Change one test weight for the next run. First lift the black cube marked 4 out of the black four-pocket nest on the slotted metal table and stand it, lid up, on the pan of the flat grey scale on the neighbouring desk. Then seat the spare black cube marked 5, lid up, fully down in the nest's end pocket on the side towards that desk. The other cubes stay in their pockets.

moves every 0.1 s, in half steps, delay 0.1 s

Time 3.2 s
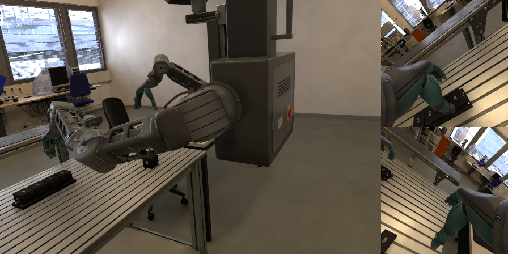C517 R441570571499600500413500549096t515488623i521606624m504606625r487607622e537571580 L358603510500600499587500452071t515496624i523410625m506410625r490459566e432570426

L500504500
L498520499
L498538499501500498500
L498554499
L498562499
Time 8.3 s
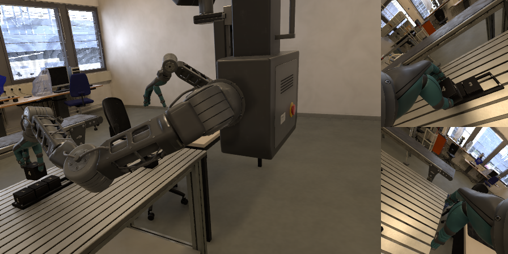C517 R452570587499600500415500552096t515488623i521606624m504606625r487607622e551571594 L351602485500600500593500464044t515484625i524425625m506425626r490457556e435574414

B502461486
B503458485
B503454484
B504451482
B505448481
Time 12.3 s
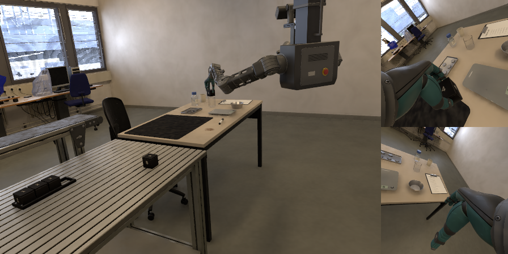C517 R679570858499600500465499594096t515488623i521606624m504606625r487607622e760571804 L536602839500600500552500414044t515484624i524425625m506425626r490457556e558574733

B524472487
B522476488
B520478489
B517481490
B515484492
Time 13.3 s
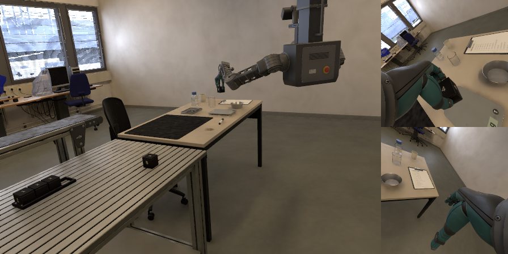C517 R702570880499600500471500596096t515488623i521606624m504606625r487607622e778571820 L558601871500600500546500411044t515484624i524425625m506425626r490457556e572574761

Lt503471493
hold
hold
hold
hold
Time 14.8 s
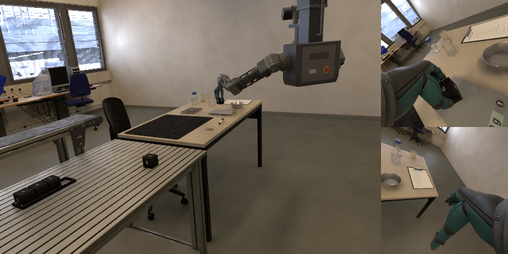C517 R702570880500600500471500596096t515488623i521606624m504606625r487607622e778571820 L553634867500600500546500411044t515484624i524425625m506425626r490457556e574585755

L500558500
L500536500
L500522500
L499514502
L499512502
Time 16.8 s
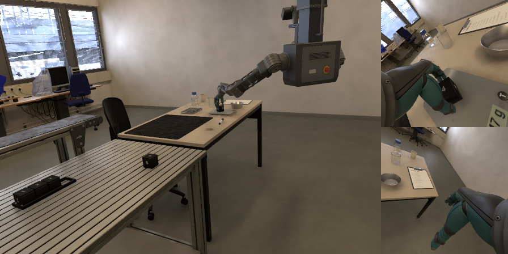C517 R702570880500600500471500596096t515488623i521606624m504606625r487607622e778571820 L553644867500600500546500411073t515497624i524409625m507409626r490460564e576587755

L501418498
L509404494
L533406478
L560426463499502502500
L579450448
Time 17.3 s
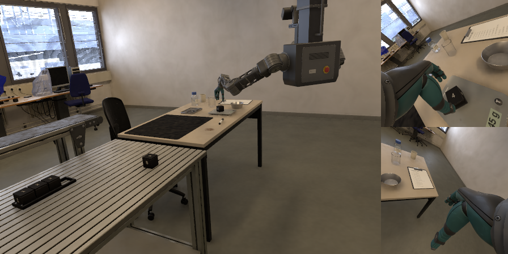C517 R702570880499600500471500596096t515488623i521606624m504606625r487607622e778571820 L559621863500600500545501411072t515497625i524409626m507410626r490460566e570583750

L589464443498504499500
L593472441
L594474439498504499500
L594474439e490504472
L594474439498504499500
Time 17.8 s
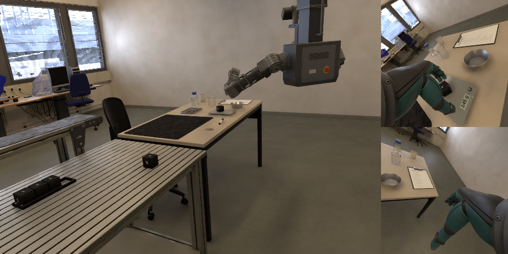C517 R702570880499600500471500596096t515488623i521606624m504606625r487607622e778571820 L581613849500600501543501410072t515497625i524409626m507410626r490460566e566586741

L595474442498504499500
L595474442498504499500
L592474443
L585476446498502499500
L568482458498502499500
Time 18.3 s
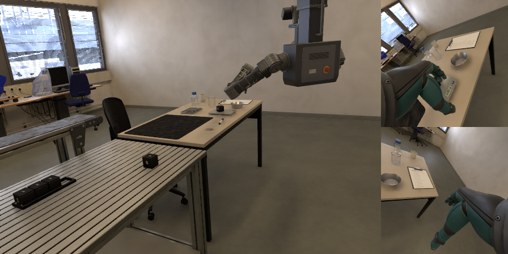C517 R702570880499600500471500596096t515488623i521606624m504606625r487607622e778571820 L605606834500600501541501409072t515497625i524409626m507410626r490460566e567588739

L547488471
L524494485500502500500
L509498494
hold
hold
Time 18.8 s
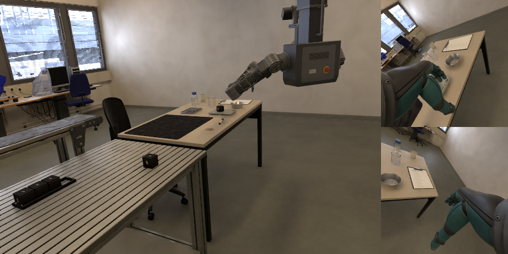C517 R702570880499600500471500596096t515488623i521606624m504606625r487607622e778571820 L613604829500600501540501408072t515497625i524409626m507410626r490460566e569589740

hold
B498502501
B495504503
B492508504
B489512506
B485515508
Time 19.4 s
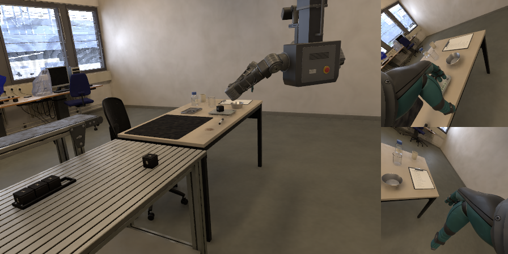C517 R700570877500600500470500595096t515488623i521606624m504606625r487607622e775571817 L611604825500600500540500409072t515497625i524409626m507410626r490460566e566589735

B482519510
B479522512
B476525514
B474529516
B471533517
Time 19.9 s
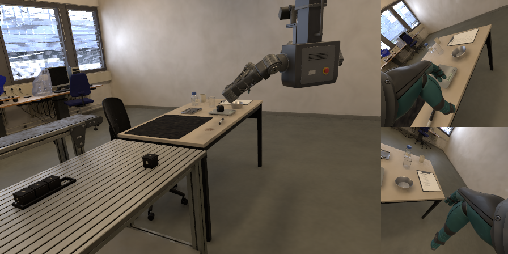C517 R686570864500600500466500594096t515488623i521606624m504606625r487607622e762571807 L599604808500600501544500410072t515497625i524409626m507410626r490460566e558589715

B468536518
B467539520
B465543521
B463546522
B462549524
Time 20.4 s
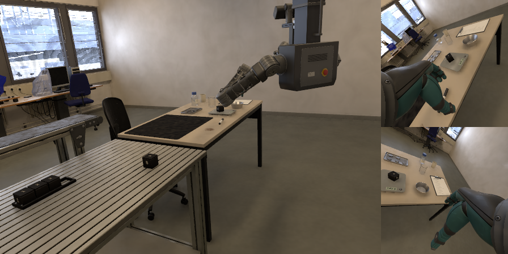C517 R658570838500600500459500591096t515488623i521606624m504606625r487607622e741571788 L577604776500600501551500414072t515497625i524409626m507410626r490460566e544589682

B461552525
B460555526
B460558526
B460560527
B460562528
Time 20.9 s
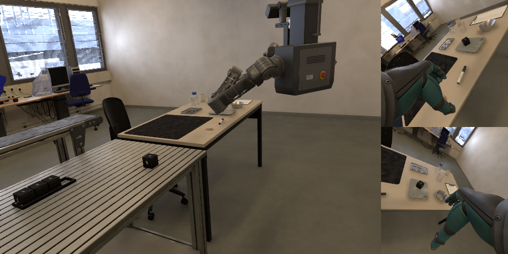C517 R630570808500600500451500587096t515488623i521606624m504606625r487607622e713571763 L554604739500600501558500419072t515497625i524409626m507410626r490460566e527589639

B460565529
B461567529
B462568529
B463569529
B465570530
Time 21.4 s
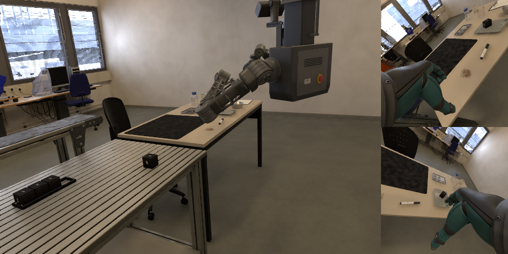C517 R594570770500600500442500582096t515488623i521606624m504606625r487607622e682571733 L526604693500600501566500425072t515497625i524409626m507410626r490460566e510589590

B467571530
B468570529
B470570528
B472570528
B474569528
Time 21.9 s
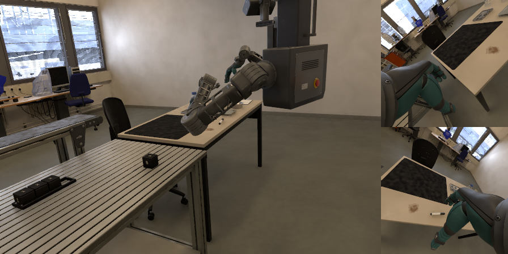C517 R559570729500600500434500575096t515488623i521606624m504606625r487607622e649571703 L499604646500600501574500433072t515497625i524409626m507410626r490460566e493589542

B476567527
B479565526
B481563525
B483560524
B484558523
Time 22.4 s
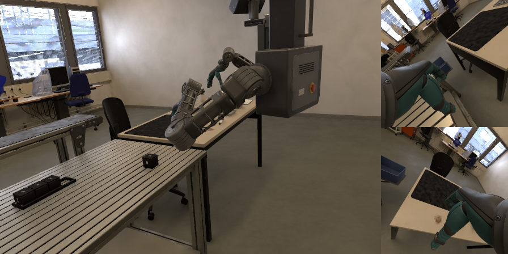C517 R527570692499600500427500568096t515488623i521606624m504606625r487607622e620571674 L476604603500600501580500440072t515497625i524409626m507410626r490460566e480589500

B486555522
B488551520
B490547519
B491544517
B493540516
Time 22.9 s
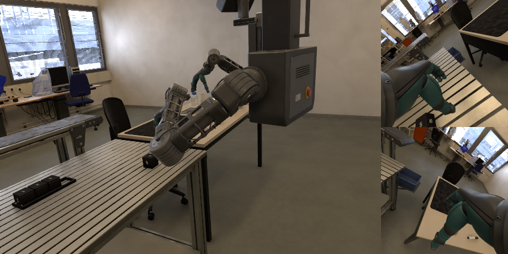C517 R504570661500600500422500563096t515488623i521606624m504606625r487607622e598571652 L459604569500600501584500446072t515497625i524409626m507410626r490460566e471589468

B494536514
B495531513
B496527511
B497522509
B497517507
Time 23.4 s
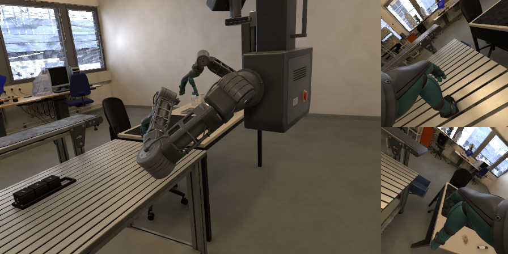C517 R489570642499600500419500559096t515488623i521606624m504606625r487607622e585571639 L449604548500600501587500450072t515497625i524409626m507410626r490460566e466589449

B498512505
B499508503
hold
hold
hold
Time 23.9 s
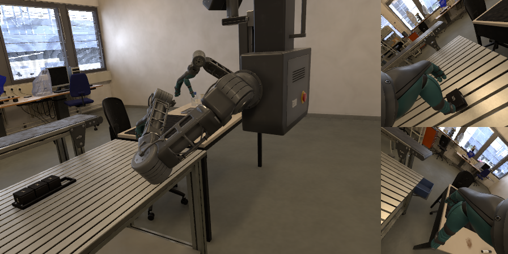C517 R485570637499600500418500558096t515488623i521606624m504606625r487607622e582571636 L446604542500600501587500451072t515497625i524409626m507410626r490460566e465589445

hold
hold
hold
hold
hold
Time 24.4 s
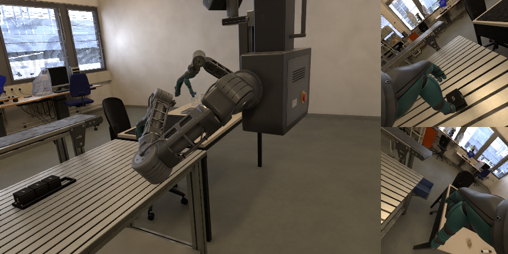C517 R485570637499600500418500558096t515488623i521606624m504606625r487607622e582571636 L446604542500600501587500451072t515497625i524409626m507410626r490460566e465589445

L498518496
L495536492
L495556490
L495564492
L496568495
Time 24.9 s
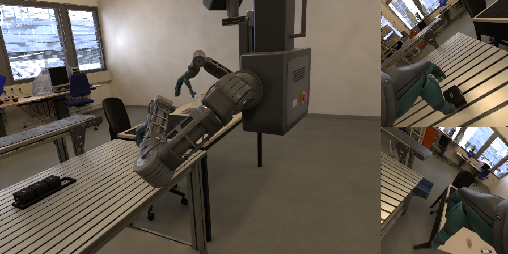C517 R485570637499600500418500558096t515488623i521606624m504606625r487607622e582571636 L445616540500600500587500451072t515497625i524409626m507410626r490460566e468591440

L497562498500498500500t500495500i500505500m500506500
L498552499t500489500i500511500m500512500
L502538501500500500500i500511500m500512500
L500520500t500490500i500512500m500513500
Lt500491500i500507500m500506500
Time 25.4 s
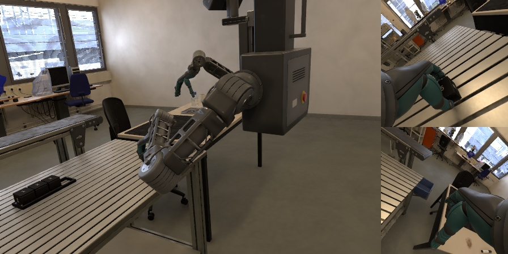C517 R485570637499600500418500558096t515488623i521606624m504606625r487607622e582571636 L445626540500600500588500452048t515486625i524422626m507423626r490460566e471594438

Lt500502500i500506500m500500499
Lt500488498i499506499m499507498r500500499
Lt502473494i498513497m499515495r500500497
Lt503461488i498518495m499519493
Lm499518494r500500497
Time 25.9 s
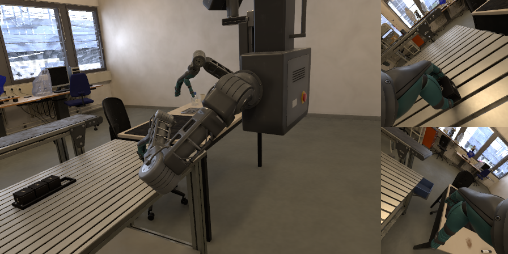C517 R485570637499600500418500558096t515488623i521606624m504606625r487607622e582571636 L445626540500600500588500452044t515484624i524425625m506425625r490460563e471594438

Lt503461487i498520495m499521493r500500497
Lt503461488
Lt503463489m500520494r500500497
Lt503465490i498518496m500519494
Lt502468492i499516497m500517495r500499497
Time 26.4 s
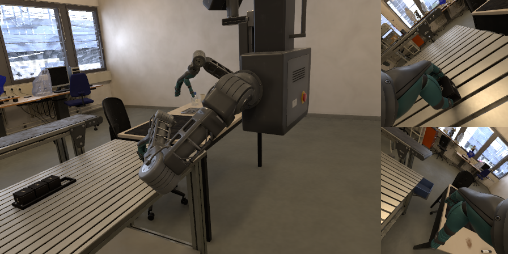C517 R485570637499600500418500558096t515488623i521606624m504606625r487607622e582571636 L445626540500600500588500452044t515484624i524425625m507426625r490460559e471594438

L500496500t502472493i499514497m499515496
L498476499t501474494m499514496
L492456497t501475494i498513497r500499499
L464448489t501476495m500514496
L433452478t502474495r500498499e478466486
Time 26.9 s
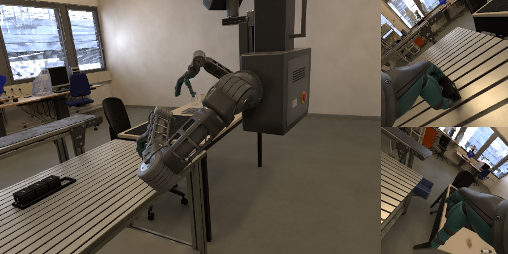C517 R485570637499600500418500558096t515488623i521606624m504606625r487607622e582571636 L440618539500600500588500452044t515485624i523426625m506426626r490458556e469592438

L410466470t502471493i499514497m500515495e481462478
L400482466t502469492e486468477
L399492465i499515497m499515495
L399492465t502467492m499516495
L399492465
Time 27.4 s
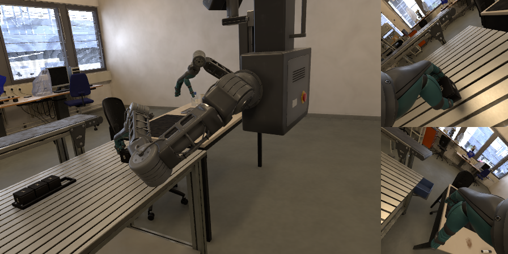C517 R485570637499600500418500558096t515488623i521606624m504606625r487607622e582571636 L417614531500600500588500452044t515485624i524426625m506426625r490457556e465584433

L397492464
L399492465t502469492
L399492465
L397492467t502470493i498514497m499515496
L396492466
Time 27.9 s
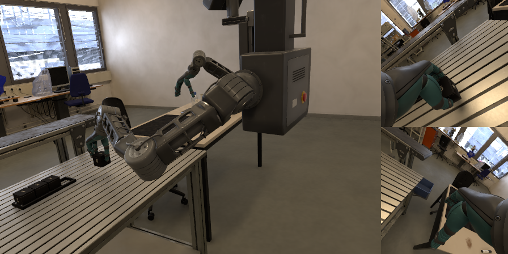C517 R485570637499600500419500558096t515488623i521606624m504606625r487607622e582571636 L390612521501600500588499452044t515485624i524426625m506426626r490457556e462580436

L396492466
L399492465t502471493
L402492467
L410492470502500501500
L429494478i499513497
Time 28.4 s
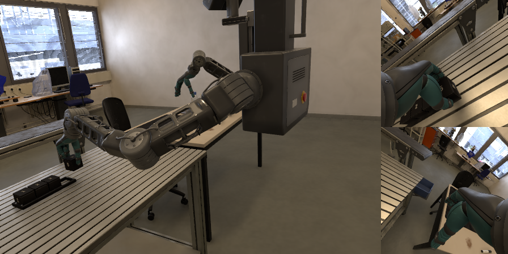C517 R485570637499600500419499558096t515488623i521606624m504606625r487607622e582571636 L364611513501600500588499452044t515485624i523426625m506426626r490457556e456575447

L450496485t502472493
L475498491
L492500497499500502500
hold
hold
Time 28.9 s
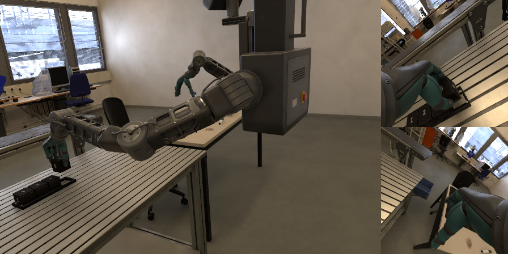C517 R485570637499600500418500558096t515488623i521606624m504606625r487607622e582571636 L358610510500600500588500452044t515485624i524426625m506426626r490457556e455572451

L500510500497500508500
L500522500496500514500
L503534499494500517500
L503534499492500519500
L502532501492500519500e512516477
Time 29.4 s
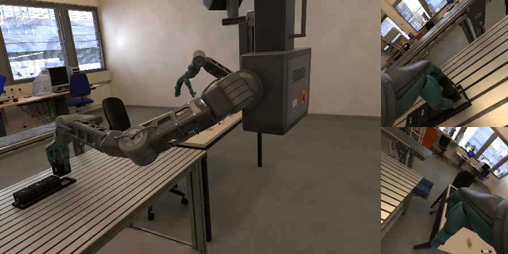C517 R485570637499600500418500558096t515488623i521606624m504606625r487607622e582571636 L358616510489599496587508451044t515485624i524426625m506426626r490457556e457577447

L502528501495500516500
L501522498
L501518498500500504500
L503512502
L508508503
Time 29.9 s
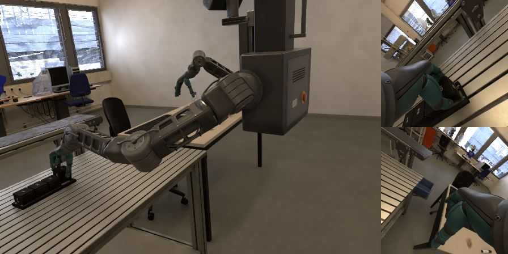C517 R485570637499600500418500558096t515488623i521606624m504606625r487607622e582571636 L358622510481598493586514451044t515485624i524426625m506426626r490457556e459579445

L509502504
L511502502
L506502502
L504506500499500497500
L500510500501500491500
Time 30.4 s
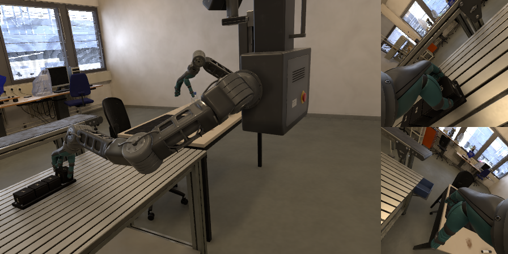C517 R485570637499600500418500558096t515488623i521606624m504606625r487607622e582571635 L359623510481598493586514451044t515484624i523425625m506425626r490457556e459580444

L496514500505502484500
L494516498506502480500
L491514496507500478500
L491512499505500482500
L494510498503500488500t501471494i499515497m500515495
